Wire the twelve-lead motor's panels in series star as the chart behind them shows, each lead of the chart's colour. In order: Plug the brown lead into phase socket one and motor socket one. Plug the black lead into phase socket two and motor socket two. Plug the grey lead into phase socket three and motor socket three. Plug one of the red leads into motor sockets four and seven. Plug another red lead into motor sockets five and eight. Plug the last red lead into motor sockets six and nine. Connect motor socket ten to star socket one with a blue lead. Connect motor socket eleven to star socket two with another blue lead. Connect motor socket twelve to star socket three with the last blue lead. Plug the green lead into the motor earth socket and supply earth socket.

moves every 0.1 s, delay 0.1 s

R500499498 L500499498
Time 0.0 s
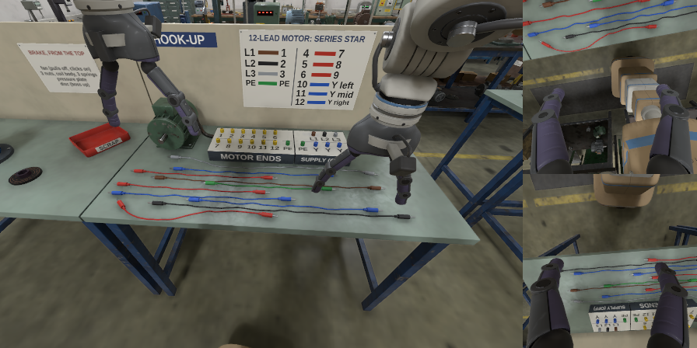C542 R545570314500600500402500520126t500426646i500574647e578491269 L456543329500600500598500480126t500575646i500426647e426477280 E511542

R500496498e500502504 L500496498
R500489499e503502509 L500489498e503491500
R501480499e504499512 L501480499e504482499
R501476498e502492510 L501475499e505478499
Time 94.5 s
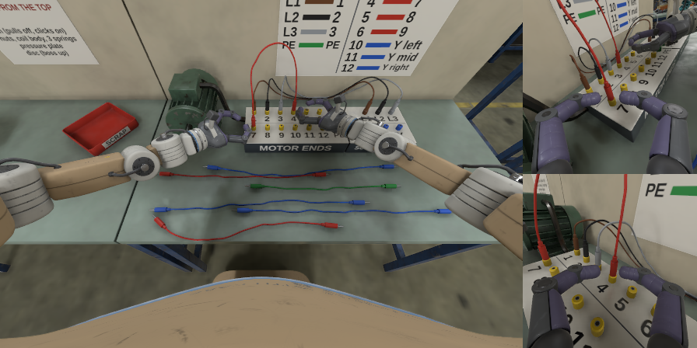C557 R536612385428517567567496574023t500480630i500519631e601574287 L488611367574528561557523421022t500520630i500481631e395568289 E500557

R510493475494479486500 L486495480496514523500
R511494471495479484500 L484495478496513522500
R512495465495479482500 L481498475496513521500
R512497458495481480500 L478500472495512519500
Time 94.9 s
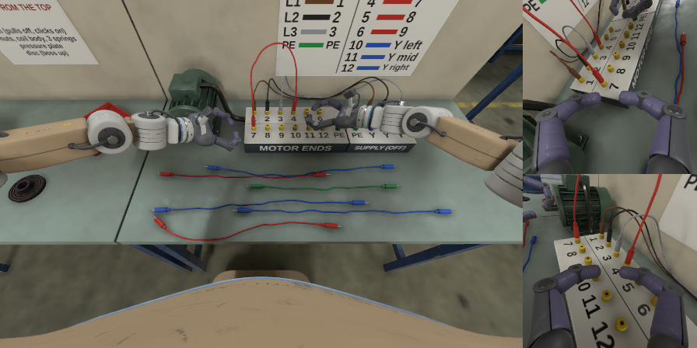C557 R540611374418538542542492590022t500480630i500519631e608560290 L482610358571554546532535412022t500520630i500481631e389554291 E500557

R512500454495483478500 L476503471495511518500
R513503451495485476500 L473505470495511517500
R514505452495488475500e512467499 L471507471494513518500e496476502
R513507454495491474500 L470508472493515519500e502474506
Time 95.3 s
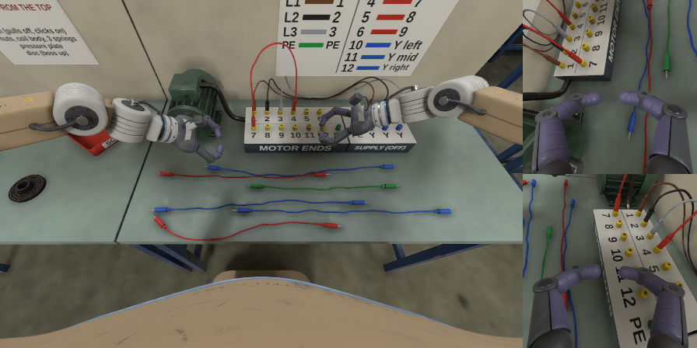C557 R546613355427565521519489598022t500480630i500519631e616547288 L471613346561573532508534406022t500520630i500481631e385544291 E500557

R512508460494495475500 L471509475493516520500
R511509466493497476500 L473509478492517520500
R511509472494499478500 L475509481492519519500
R509510477494501480500 L477511484492520518500
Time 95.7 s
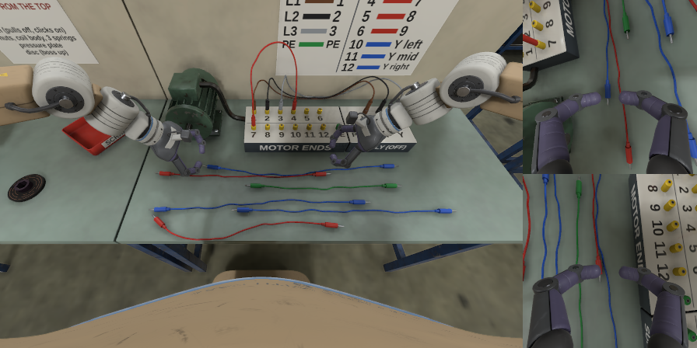C557 R551617339452587511509493599022t500480630i500519631e616539289 L458617336544589512478524405022t500520630i500481631e388536294 E500557

R508512480494502481500 L480513486492521516500
R506514484494503484500 L484515488493521514500
R505515489495503488500 L488516491494519511500
R503515493497502493500 L494514494496516508500
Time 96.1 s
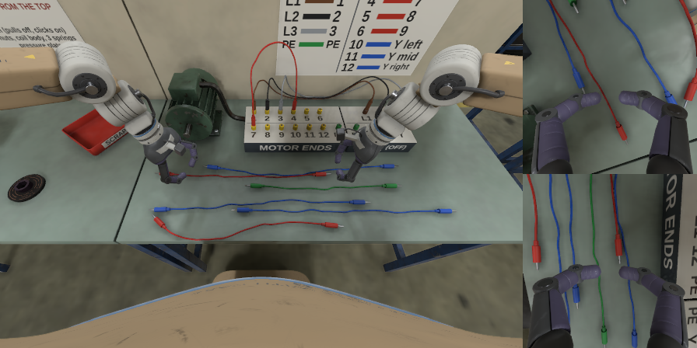C557 R555623331475597504512499599022t500480630i500519631e610538294 L450624330524597493447507415022t500520630i500481631e399533300 E500557

R501512495499501496500 L497511496497512505500
L499505498499506503500
hold
hold
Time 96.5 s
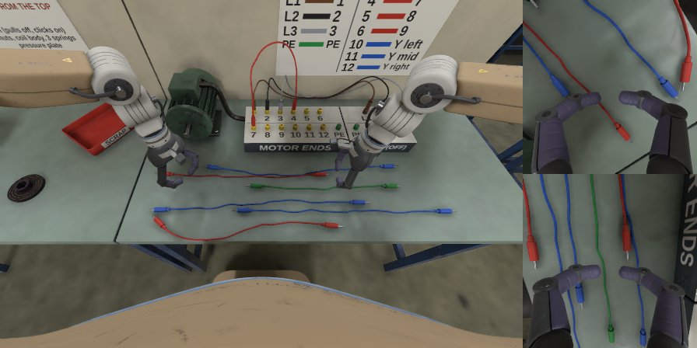C557 R556628330480598503513500599022t500480630i500519631e608539295 L448628329516598486436500424022t500520630i500481631e404534302 E500557

L500499498
hold
R500499499
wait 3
R499498498
hold
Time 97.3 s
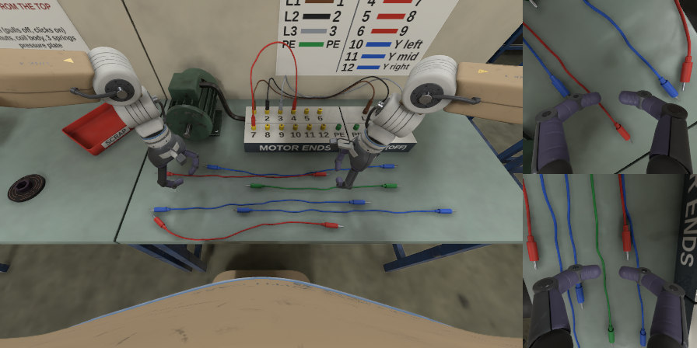C557 R556628330480598503513500599022t500480630i500519631e608539295 L448628329516598487436500423022t500520630i500481631e404534302 E500557

R499499499
hold
R500499499
B493503500
L500499498 B479508500
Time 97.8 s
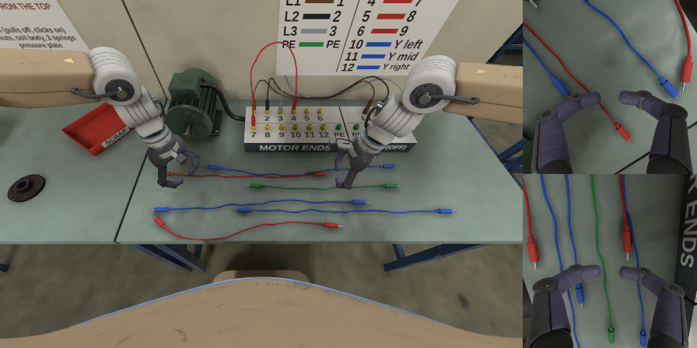C557 R556628330480598503513500599022t500480630i500519631e608539294 L448628329516598487436500423022t500520630i500481631e403534301 E500557

B465513501
B454517501
B448519501
B449519501
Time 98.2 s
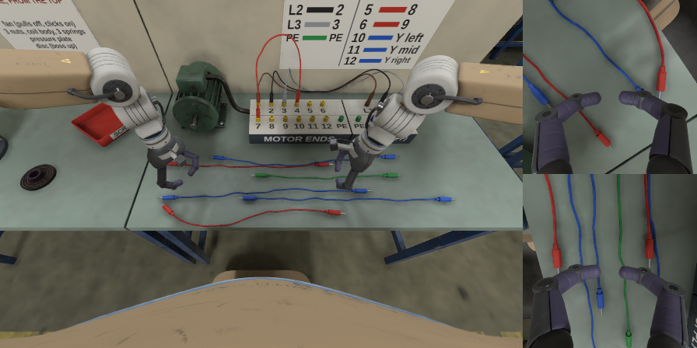C557 R556627329480598503513500599022t500480630i500519631e607539292 L448628328516598487436500423022t500520630i500481631e402534299 E500557

R500500501499500500500 B454517501
L500500501 B466513501
B481507500
hold
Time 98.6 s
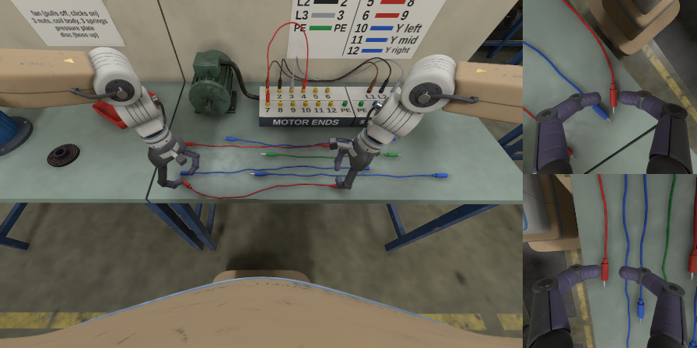C557 R556627330480598502513500599022t500480630i500519631e608540296 L448628329516598487436501423022t500520630i500481631e404534303 E500557

hold
hold
hold
hold
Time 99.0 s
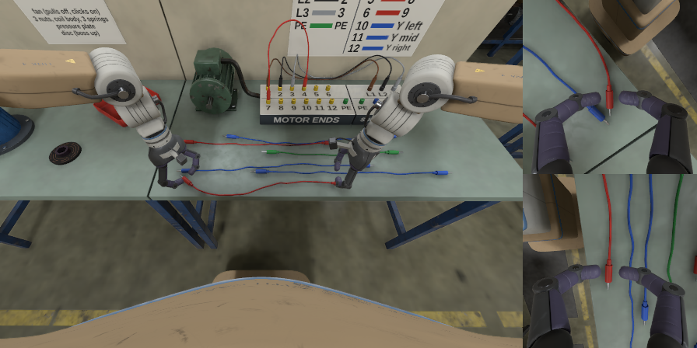C557 R555628330479598502513501599022t500480630i500519631e607539294 L448628328516598486436500423022t500520630i500481631e403534302 E500557

hold
hold
hold
R500499499
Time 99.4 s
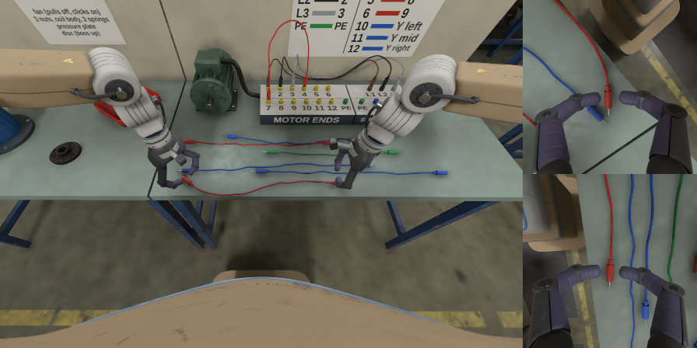C557 R556628330480598502513501599022t500480630i500519631e608539295 L448628329516598487436500423022t500520630i500481631e403534302 E500557

hold
R500501499500500498500 L500500499501500501500
R500509499499500491500 L501508500506500507500
R500518499499500484500 L501517501510500512500
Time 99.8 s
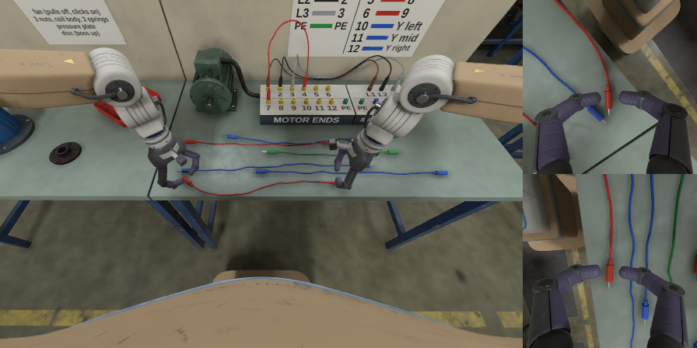C557 R556630330485599501513501599022t500480630i500519631e604540297 L448630329512599490436500423022t500520630i500481631e405534303 E500557

R500522499499500485500 L501522501510500512500
R500523499499500488500t500505500i500495500 L501522500507500509500t500494500i500505500
R501517499 L501517499504500505500
R500512499500500497500i500495500 L500511499i500505500
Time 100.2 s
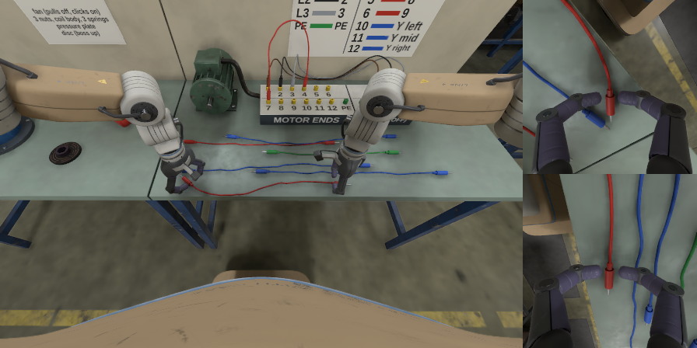C557 R556639330501600499513501599016t500484630i500516631e593544301 L448639330500600500436500423015t500515630i500484631e411539304 E500557

Rt500503500i500495500 L500505498t500497500i500505500
Ri500495500 Lt500498500i500505500
R500499498t500503500i500495500 Lt500497500i500505500
Rt500503500i500495500 Lt500497500i500505500
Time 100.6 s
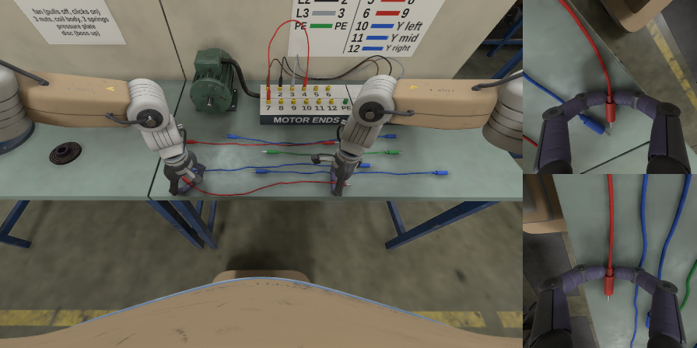C557 R557640330502600499513500599007t500487630i500511631e592545301 L448640330499600501436500423007t500512630i500489631e411540304 E500557

Rt500504500i500495500 Lt500501500i500501500
R500497499t500502498i500495497 L499498499t500496496i500509494
R500493499501500501500t500507494i500487491 L499493499t500490492i500516488
R500486499501500502500t500512491i500481485 L500485499499500499500t500487491i500520486
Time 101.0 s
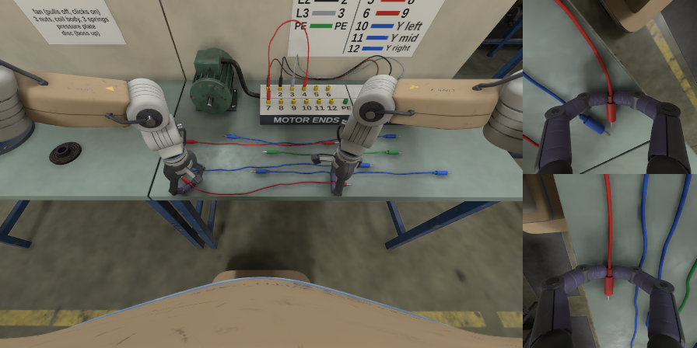C557 R556639330502600500513500599003t500489629i500508630e593544301 L448640330499600501436500423003t500511629i500492629e411540304 E500557

R501477498501500506500t500512491i500481486 L500476499497500495500t500487492i500519487
R501470499501500510500t500513492i500480487 L500471499494500492500
R501469499501500514500 L499469500491500489500
R500473499501500515500e531490485 L499473500490500488500t500487492i500519488
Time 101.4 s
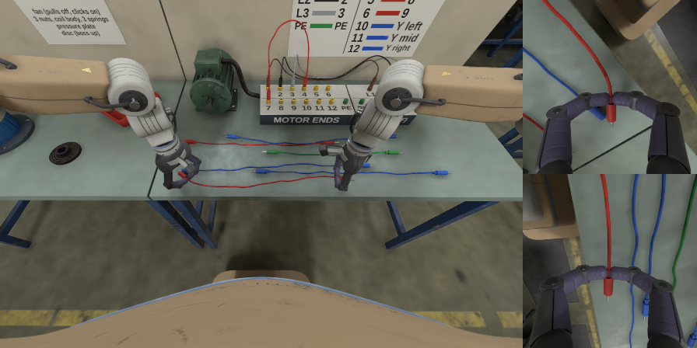C557 R556629330489599502513500599001t500489629i500507629e603540298 L448629330509599493436500423001t500511629i500493628e406534303 E500557

R501482499501500511500t500513492e520493490 L499482500493500492500e496492500
hold
hold
L500500498
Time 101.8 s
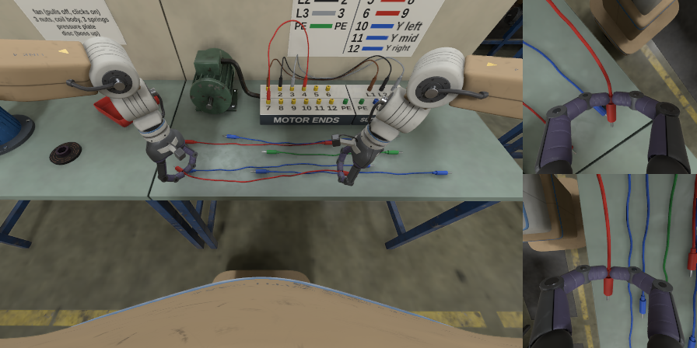C557 R556625330480598503513500599001t500489629i500507629e608538295 L448625330516598487436500423001t500510629i500493629e404532302 E500557

hold
hold
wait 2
B502498500
B507491500
